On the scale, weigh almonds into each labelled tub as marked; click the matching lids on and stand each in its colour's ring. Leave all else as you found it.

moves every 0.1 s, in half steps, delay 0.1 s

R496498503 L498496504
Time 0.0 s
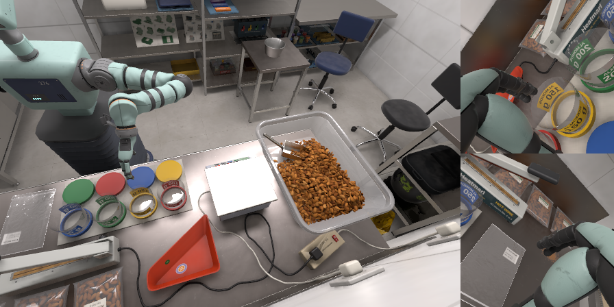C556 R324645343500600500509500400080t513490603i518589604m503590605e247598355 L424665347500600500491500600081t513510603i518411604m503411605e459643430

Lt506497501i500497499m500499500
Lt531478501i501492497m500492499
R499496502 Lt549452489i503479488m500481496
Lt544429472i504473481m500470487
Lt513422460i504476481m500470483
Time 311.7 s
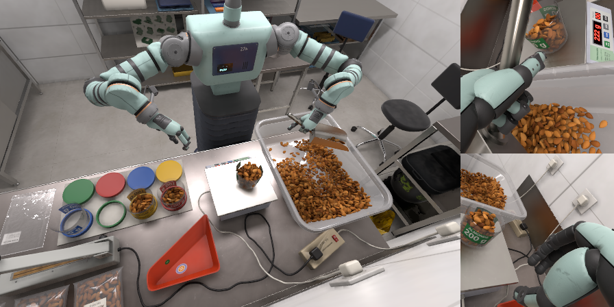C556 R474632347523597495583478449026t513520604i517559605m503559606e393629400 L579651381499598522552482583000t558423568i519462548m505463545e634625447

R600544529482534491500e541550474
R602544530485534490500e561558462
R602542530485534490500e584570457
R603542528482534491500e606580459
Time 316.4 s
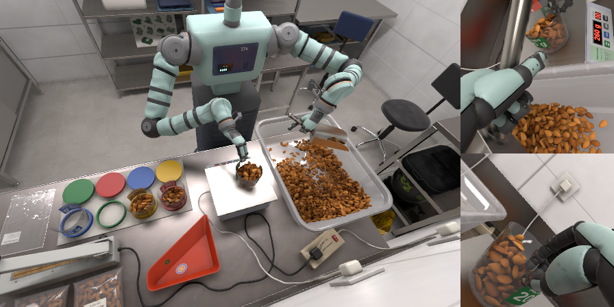C556 R522665358523587456540450423003t513536604i517552605m503553605e433666393 L579651381499598522552482583000t558423568i519462548m505463545e634625447

Rt501510495i500492498m500497498
Rt501507497i500494499
Rt501507497
Rt501509497i500495499m500497499
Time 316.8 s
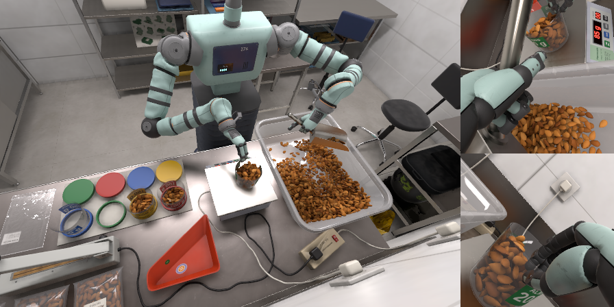C556 R522665359523587456540450423001t513538603i518551605m503552605e433666393 L579651381499598522552482583000t558423568i519462548m505463545e634625447

R499486502t501511495i500493497m500496498
R499464502
R485454494500502500500
R460464481500506500500i499492498m501495498
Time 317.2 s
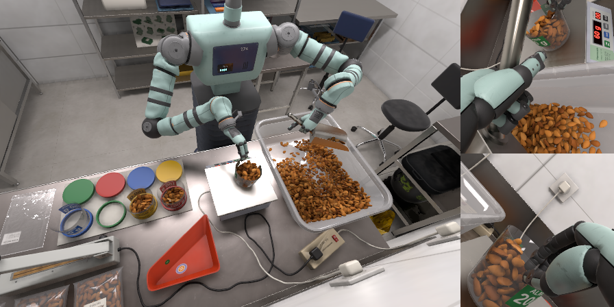C556 R522662358523587456540450423000t513539603i518551605m503552605e434666392 L579651381499598522552482583000t558423568i519462548m505463545e634625447

R436476468498512499500t501511495i499491497e448476499
R413488458498514499500t501513495i499490497m501493498
R405494454500516500500t502515494i499488496m500492497
R402496454500516500500t502516493e420466523
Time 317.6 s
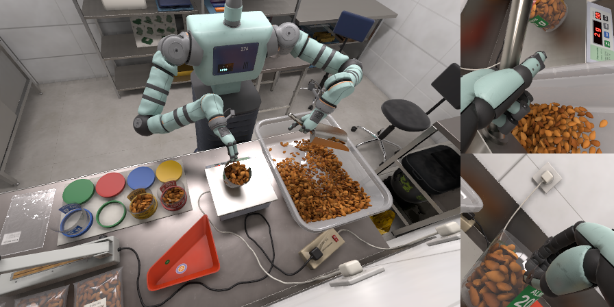C556 R509657351520587455534450420000t513539603i517551605m504553605e424661392 L579651381499598522552482583000t558423568i519462548m505463545e635625447

R402496459497516501500i500488495e417460528
R399496464497516501500e422458535
R398496470498518499500e426458542
R398496479498518499500
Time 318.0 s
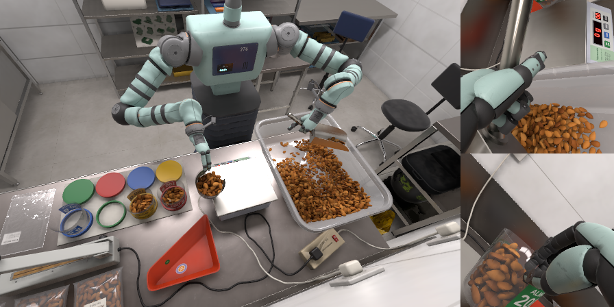C556 R487657342514587453525451417000t513539603i518551605m503552605e405653399 L579651381499598522552482583000t558423568i519462548m505463545e635625447

R395496485499516502500
R394496486499516502500
R393496488500518500500
R392496490500518500500e454442557
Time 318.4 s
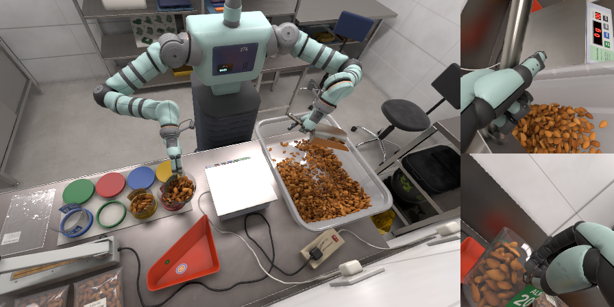C556 R464657337508587451514450414000t513539603i518551605m504552605e390642411 L579651381499598522552482583000t558423568i519462548m505463545e635625447

R392496490497516501500e460442558
R393496488497516501500
R395496489499518502500
R392496490499518502500
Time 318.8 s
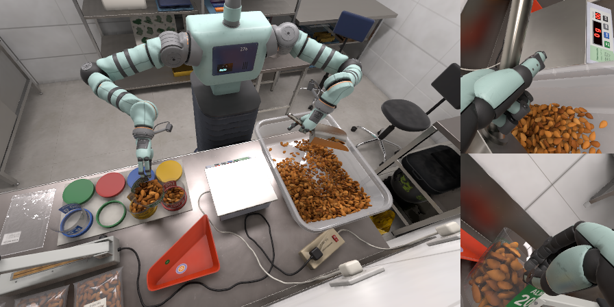C556 R440657334503587450504450413000t513539603i518551605m504552605e381629424 L579651381499598522552482583000t558423568i519462548m505463545e634625447

R392496490499518502500
R392496490499518502500e489484537
R398502491499516502500e494490528
R413512492497514501500e499506520
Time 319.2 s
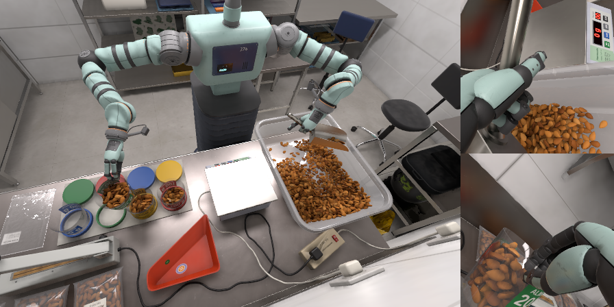C556 R416657331496587451493451413000t513539603i518551605m504552605e377625434 L579651381499598522552482583000t558423568i519462548m505463545e635625447

R439532495497510501500e502526513
R470560500500506500500
R495576502
R503582504
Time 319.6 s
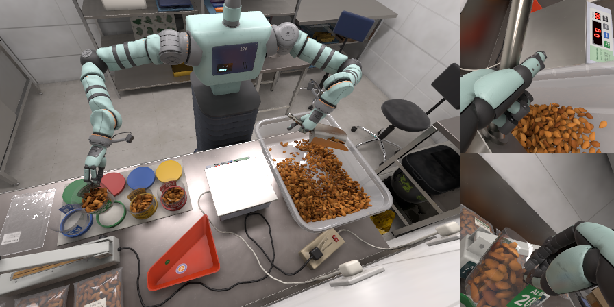C556 R402663329493587451487450414000t513539603i518551605m504552605e378629438 L579651381499598522552482583000t558423568i519462548m505463545e634625447

R503562504
R503526504
hold
hold
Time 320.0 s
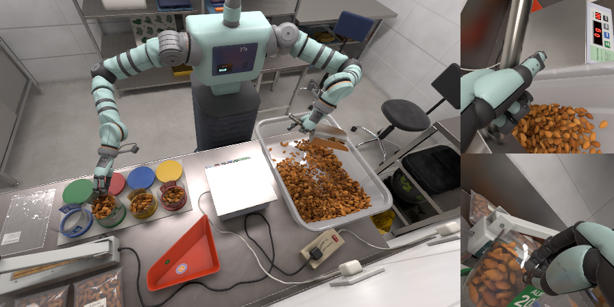C556 R402679329492587451486451414000t513539603i518551605m504552605e381641439 L579651381499598522552482583000t558423568i519462548m505463545e634625447

hold
Rt503515493i499488495m500492496
hold
R503492504
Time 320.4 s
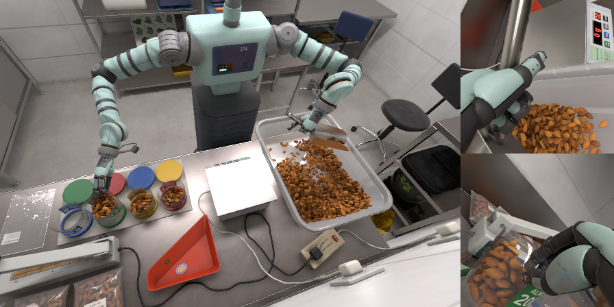C556 R402679329492587451486451414000t513539603i518551605m503552605e381641439 L579651381499598522552482583000t558423568i519462548m505463545e634625447

R503492504
hold
hold
hold
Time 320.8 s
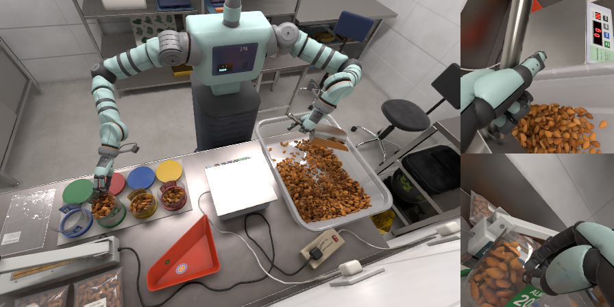C556 R402679329492587451486451414000t513539603i518551605m503552605e381640439 L579651381499598522552482583000t558423568i519462548m505463545e634625447

hold
hold
hold
R502510496498500495500
